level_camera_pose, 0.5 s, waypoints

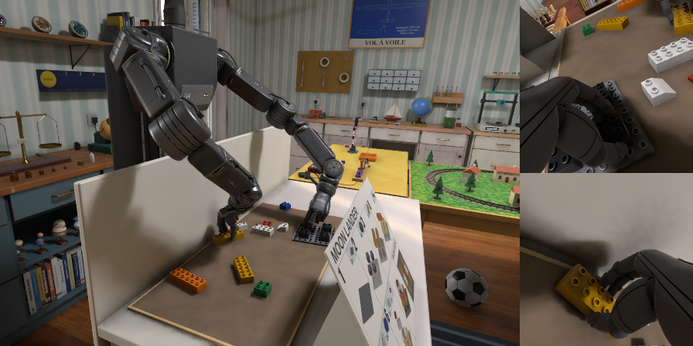R -81 454 913, 9 99 8, -63 0 77, 26, tips 13 20 104, 20 58 106, 5 58 105, -8 36 48, -18 35 43. L 173 450 997, -29 96 8, 27 0 96, 30, tips 13 -16 104, 21 -58 105, 7 -58 104, -9 -35 47, -18 -35 43. Base. Camera 481, 1 27 96, 100 -3 0
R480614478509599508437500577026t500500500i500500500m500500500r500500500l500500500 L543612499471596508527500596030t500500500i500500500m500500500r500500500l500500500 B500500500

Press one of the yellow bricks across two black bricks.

R490600478509599507437500578011t503528489i498485496m499487495r500499501 L543604500472596508526500596056t500512500i499485500m499484501r500501505l500502505
